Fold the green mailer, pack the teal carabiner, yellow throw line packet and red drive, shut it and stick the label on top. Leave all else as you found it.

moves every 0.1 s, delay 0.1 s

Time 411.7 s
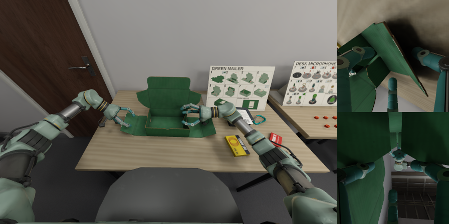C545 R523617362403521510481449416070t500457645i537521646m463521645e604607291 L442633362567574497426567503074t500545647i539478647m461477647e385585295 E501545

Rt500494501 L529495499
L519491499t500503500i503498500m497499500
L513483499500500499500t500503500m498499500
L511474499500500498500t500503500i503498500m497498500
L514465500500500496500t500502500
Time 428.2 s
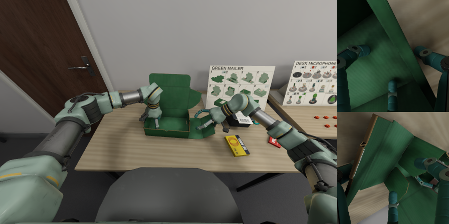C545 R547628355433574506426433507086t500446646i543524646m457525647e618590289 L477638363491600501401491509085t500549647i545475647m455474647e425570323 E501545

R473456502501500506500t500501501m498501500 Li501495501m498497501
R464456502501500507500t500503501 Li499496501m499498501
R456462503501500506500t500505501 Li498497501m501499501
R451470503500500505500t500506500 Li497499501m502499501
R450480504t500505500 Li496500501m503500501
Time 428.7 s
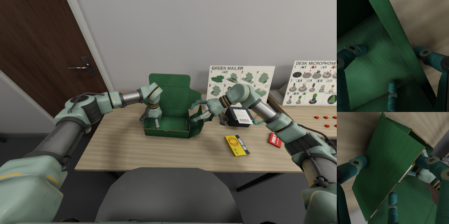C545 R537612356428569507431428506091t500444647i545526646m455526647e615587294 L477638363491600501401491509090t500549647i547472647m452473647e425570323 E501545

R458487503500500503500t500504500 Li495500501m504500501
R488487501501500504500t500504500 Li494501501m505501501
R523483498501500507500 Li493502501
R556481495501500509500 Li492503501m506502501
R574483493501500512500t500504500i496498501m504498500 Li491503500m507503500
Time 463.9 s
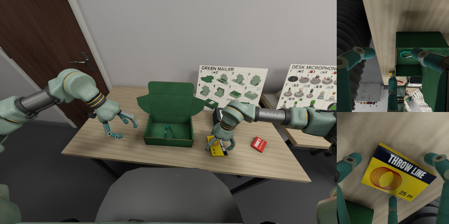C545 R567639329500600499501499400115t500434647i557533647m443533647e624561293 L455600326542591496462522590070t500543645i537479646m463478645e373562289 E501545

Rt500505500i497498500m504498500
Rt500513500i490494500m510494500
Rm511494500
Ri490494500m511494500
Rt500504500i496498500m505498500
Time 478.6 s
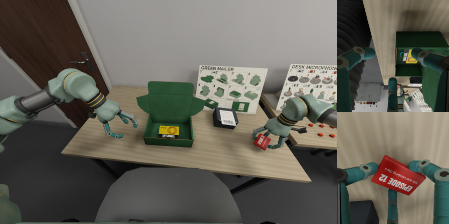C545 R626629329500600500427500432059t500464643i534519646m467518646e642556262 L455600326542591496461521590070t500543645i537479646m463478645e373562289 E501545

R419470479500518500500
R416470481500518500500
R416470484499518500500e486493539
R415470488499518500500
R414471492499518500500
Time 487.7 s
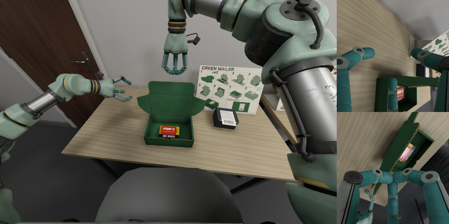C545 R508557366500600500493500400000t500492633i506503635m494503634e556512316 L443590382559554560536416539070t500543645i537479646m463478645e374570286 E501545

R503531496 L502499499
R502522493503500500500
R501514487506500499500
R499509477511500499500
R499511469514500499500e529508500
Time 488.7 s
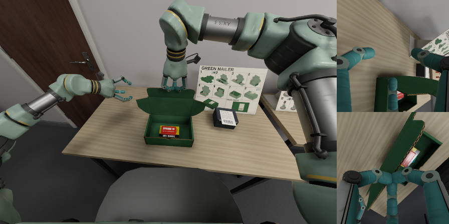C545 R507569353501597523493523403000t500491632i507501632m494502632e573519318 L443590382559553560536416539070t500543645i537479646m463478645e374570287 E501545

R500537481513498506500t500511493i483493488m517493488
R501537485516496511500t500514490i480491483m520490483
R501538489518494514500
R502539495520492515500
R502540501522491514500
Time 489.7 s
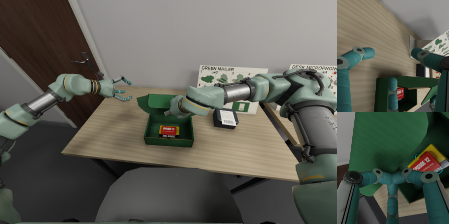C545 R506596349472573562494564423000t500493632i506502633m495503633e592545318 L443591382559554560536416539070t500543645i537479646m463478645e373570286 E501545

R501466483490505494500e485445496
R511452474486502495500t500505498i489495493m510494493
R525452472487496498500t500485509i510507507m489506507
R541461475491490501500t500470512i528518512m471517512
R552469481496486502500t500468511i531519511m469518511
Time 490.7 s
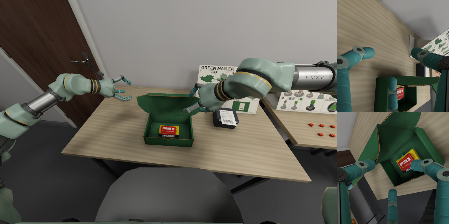C545 R530578339463577551512559420069t500458646i537521645m463521645e620532295 L443590382559554560536416539070t500543645i537479646m463478645e373570286 E501545

R559504516513486500500t500499500
R555509524513490499500
R550513531514493499500
R545517536514495499500
R542519539513496499500
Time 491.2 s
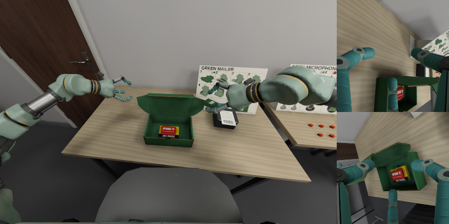C545 R552580347453568556525571435070t500457646i537522645m463521645e637543274 L443590382559554560537416539070t500543645i537479646m463478645e373570286 E501545

R541519541513497499500
R540519541513497498500
R534518541513497498500e499511503
R525516539512498499500e496508510
R507511532509498499500
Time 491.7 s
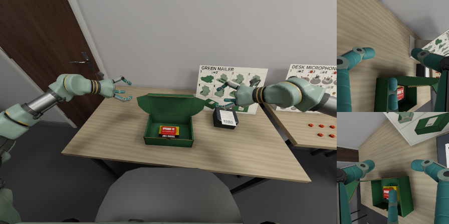C545 R568588363451558565530581450070t500457646i537522645m463521645e640550269 L443591382559554560536416539070t500543645i537479646m463478645e373570286 E501545

R491506523
R485501513
R488499506
hold
hold
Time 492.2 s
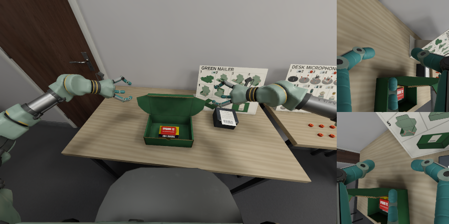C545 R567591373450554568531584457070t500457646i537522645m463521645e637551275 L443591382559554560536416539070t500543645i537479646m463478645e373570286 E501545

hold
hold
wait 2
R498498499
hold
hold
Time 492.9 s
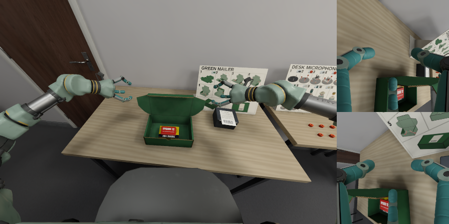C545 R567591373450554568531584456070t500457646i537522645m463521645e637551275 L443591382559554560536416539070t500543645i537479646m463478645e373570286 E501545

hold
R486498500 L514498497
R475498500 L526498496
R471498497 L530497493
R477499493 L524498490
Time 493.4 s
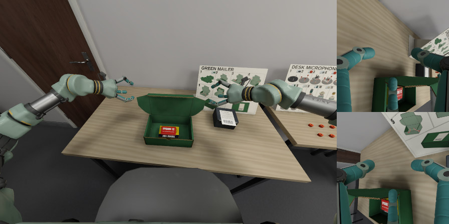C545 R562590373450554568531584457070t500457646i537522645m463521645e636551277 L448591382559554560537416539070t500543645i537479646m463478645e374570287 E501545

R484499487 L514498484
R487499481 L509498479
R488498477 L508498475
R487498476 L510498474501501500500
R484498477499498501500m494499501 L514498475500502500500m495501501
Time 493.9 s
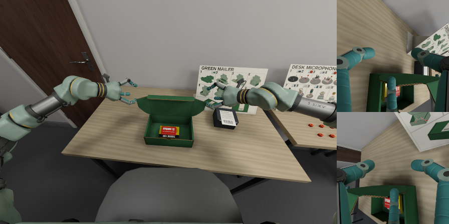C545 R556590368451554568531584457067t500457646i537522645m469523645e635553278 L453590375559554560537416539067t500543645i537479646m468477645e373571287 E501545

R480498478499496501500m492500501 L517499476500504500500m492501501
R475498481500494501500m488500502e497499507 L522499478500505499500m488500502
R472499483500494501500m487500502e494499511 L526499480500507499500m486500502
R471499489500492501500m487499502 L527499484500508499500m487501502
R472499493500489500500m489497501 L527499489500511500500m490503501
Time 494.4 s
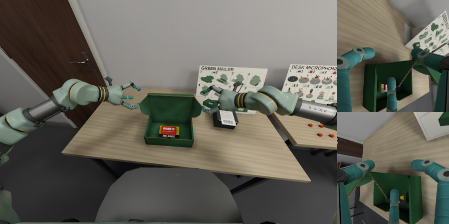C545 R548590360446554565534584458070t500457646i537522645m464524645e635553278 L460590367562554557539416536070t500543645i537479646m464476645e372571285 E501545

R474499498500484500500 L525499495500516500500
R478499502500480500500m495497500e489494517 L523498499500520500500m495503500e510501514
R481498505500477500500m498497500 L520498502500523499500m497502500
R483498507500476501500m499497500e487505519 L518498503500525499500m498503500
R484498508501475501500m500498500e485513522 L517499504500526499500m499503500
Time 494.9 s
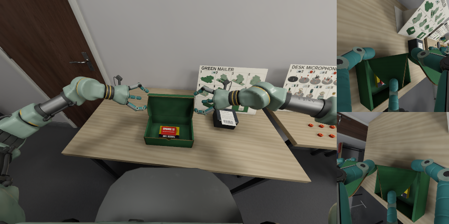C545 R539591360433555550543584467073t500457646i537522645m458522646e632551284 L469591365574554540547416526073t500543645i537479646m458478646e376571290 E501545

R485499507501475501500m501498500e484522522 L516500504500525500500m500502499e518505519
R488501504502476500500m502498500 L512502503501523500500m501502499
R492503500503479499500i499500500m500501501 L508504500504521502500
R493506494507481497500t500505499i494497499m506499500 L505506494507519502500m501500500
R493508487511483496500t500509499i490494498m511497499 L505508487511517503500m502500500
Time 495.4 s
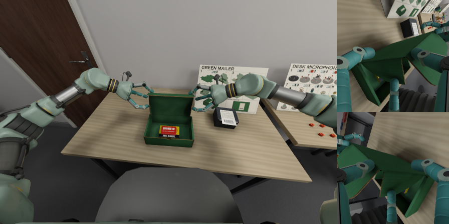C545 R534590361421554527552584483073t500456646i537522645m458521646e627555291 L474590366583554515553416509072t500544645i537479646m459480645e384571299 E501545

R492509480514485496500t500506499i493496499m509497499 L504509480515514502500m503500501
R492512474516486496500 L504511474517513502500m503500501
R491515471518487495500m502498500 L504513470519512502500t500498501m504500501
R491517468519489494500t500503500i502501500m499499500 L503515468520511502500t500497501
R491521465520493494500t500502501i504502501m498500501 L502519465521507502500m503501500
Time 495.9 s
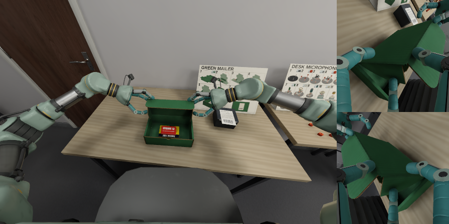C545 R532592354418553522556582511062t500458645i529517644m466521646e628559290 L475593358584553510554418481073t500546646i537479646m461478646e383573298 E501545

R493524463520497494500m497500501 L499522463521503502500t500495500m503502499
R495526461519500493500t500502501i504502501m497500501 L498524462520500503500
R497525460515503491500 L496524462516497507500t500495500i495502499m506504498
R500525459506505486500t500501499i501501500m500499500 L494525461508494513500t500493500i491505498m509507498
R502526462496508483500t500503499i499499499m502498499 L492527463499492518500t500494499i490505498m509507498
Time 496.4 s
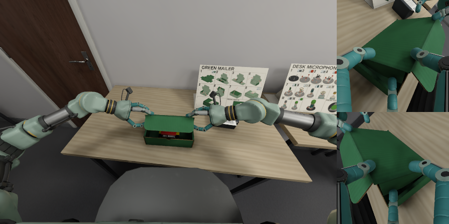C545 R530602340423554533563571532067t500458646i534520645m463523647e633561281 L475602344582554521557429459066t500542646i535480645m465478645e375577285 E501545

R503528468487509481500i498499499m502497499 L492529468490491521500t500496499i495503499m505505499
R504529476482509482500t500501500i499499500m501498500 L492530475484492521500t500499499i501500500m500502500
R504530482479507484500t500497501i504502501m498501500 L493531483481493519500t500501500i504498501m496499501
R503520489479505488500t500496501 L495521490481495515500t500504500i509495502m491495502
R502494498483502494500t500496500 L497495499484498508500t500504499
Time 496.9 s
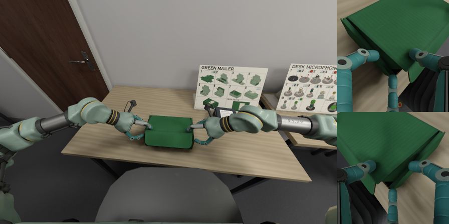C545 R532615329441576528580558512066t500458646i534520645m464521646e631560284 L471615333562576519578442476059t500541646i531482644m469482644e373574286 E501545

R503466513487500500500i502501500 L500463509488500500500
R506443532486499504500t500499500 L502433520490502493500t500501500i502499500m498499500
R510440550483501505500t500501500 L511419524492502488500
R513456565480506504500t500502500e474477531 L529419521495503486500t500499501
R515484573480512501500 L552433511499503486500t500499500
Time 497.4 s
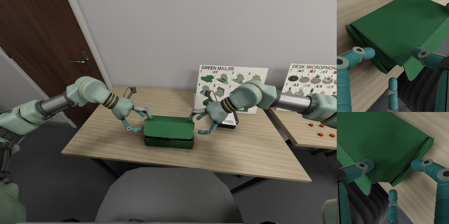C545 R535601338442581511581559498071t500456646i537521645m463522646e628552290 L472597338565576506576436486071t500544645i537479646m463479646e378567293 E501545

R515517574481517498500 L573454497505503487500t500499500
R514543566484518495500 L586472485510502489500
R509562546 L589483478512502490500
R503568527495508497500 L584487477512502491500
R499565513 L572489480510501492500
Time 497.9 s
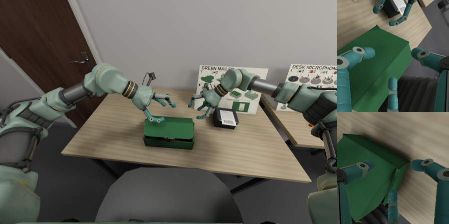C545 R539612363445583502579553470070t500457646i537521645m463522646e614553303 L502583336576564509565427478070t500543646i537479646m463479646e392566307 E501545

R497552505 L555491484508501494500
R498532501 L533494490
hold
R499504499 L504498497501500499500
L500499498
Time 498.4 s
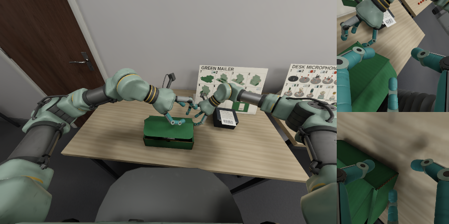C545 R539629366445584503579553468070t500457646i537521645m463522646e609564306 L519580332580559514560425471070t500543646i537479646m463479646e406568315 E501545

hold
L500500498
R499500496 L499509493498500500500
R498502491 L499520486496501500500
R498504487 L498530482493501501500
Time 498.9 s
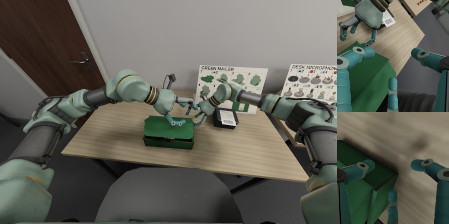C545 R539629365446584504579553468070t500457646i537521645m463522646e610564306 L519581331580559513560425471070t500543646i537479646m463479646e406569315 E501545

R498505486500501500500 L498535482490501501500
R498505486 L499532489486501501500
R498505486500501500500 L499528498483501501500
R498504489 L500521501490500501500
L499516499501500500500
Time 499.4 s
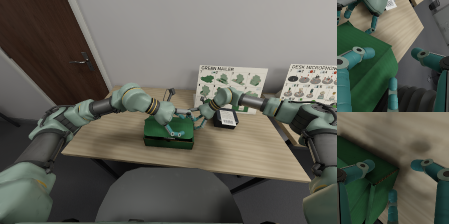C545 R538631361446584504579552467070t500457646i537521645m463522646e612565304 L519594327579561502560422483070t500543646i537479646m463479646e406577313 E501545

L499511496513500499500
L499509495518500498500
L499509498519500498500
L500511500516500498500m500498500
L500513504511500499500
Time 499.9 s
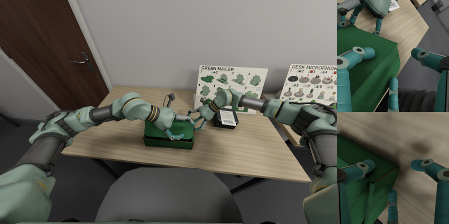C545 R538632360446584504579552467070t500457646i537521645m463522646e613565304 L519599327580559512559425471070t500543646i537479646m463480645e405581311 E501545

L501514507
L501514511500500500500m500497501
L501513513496500501500
L501511513494500501500m500496501
L501510511
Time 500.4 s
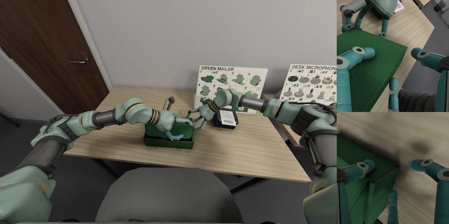C545 R538632360446584504579552467070t500457646i537521645m463522646e613565304 L519605330580558514559426468070t500543646i537479646m462480646e404585309 E501545

L500511506499500500500
L500512501503500499500m502496500
L499513496506500499500
L499512494
L500507493495499504500m504496500
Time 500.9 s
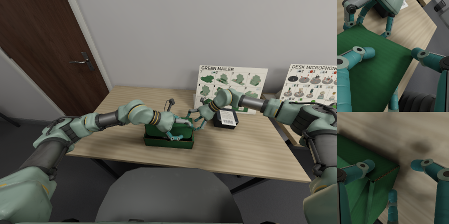C545 R538632360446584504578552467070t500457646i537521645m463522646e613565304 L519609332581558514559426467071t500543646i538480646m461479646e405587309 E501545

L501501494481498510500i499498500m504497499
R503498505 L503497497468497518500
R508496512 L505495500460498523500m505499499
R516488516 L506498503462499526500m505501499
R523480514 L506501506469501527500i495496500
